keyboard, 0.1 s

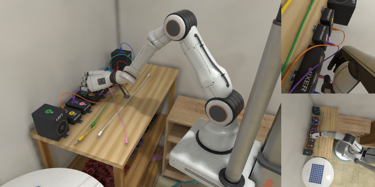R -294 695 1150, -52 43 74, -83 -6 -55, 8, tips 24 45 154, 25 88 157, 9 62 105, -14 57 94, -30 55 85. Base. Camera 1620, 0 55 84, 100 -1 0

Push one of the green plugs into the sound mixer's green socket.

> d6 r4 s13 k5 e1 x1
